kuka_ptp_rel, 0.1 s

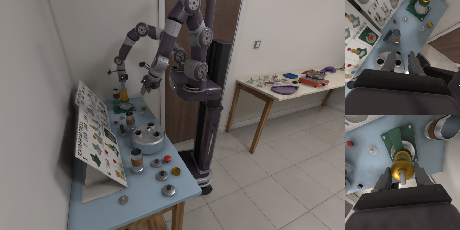R joints 8 39 24 82 0 35 167, 495 -251 183, -1 0 -100, 8 -100 0, 59. L joints 19 -3 24 137 75 34 39, 339 156 318, 34 -45 -82, -80 -59 0, 34. Torso joints 782. Base. Camera 376 1037 690, -19 -84 -52, -98 21 2

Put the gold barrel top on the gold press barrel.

R: PTP_REL {A1 0.11, A2 0.29, A3 -0.05, A4 -0.26, A5 -0.05, A6 0.03, A7 -1.07}
R: GRIP(71.4)
